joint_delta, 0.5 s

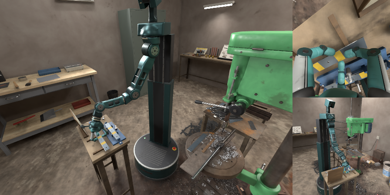R joints 30 24 67 22 -60 137, 518 -228 792, -3 -7 -100, -99 -10 4, 29, tips 0 -26 136, 15 9 134, -22 13 137. Torso joints 717. Base. Camera 981 446 1503, -77 -43 -47, -47 88 -4

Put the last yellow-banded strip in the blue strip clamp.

R500499602482407540485t500504498i500500500m506496497 B500500500
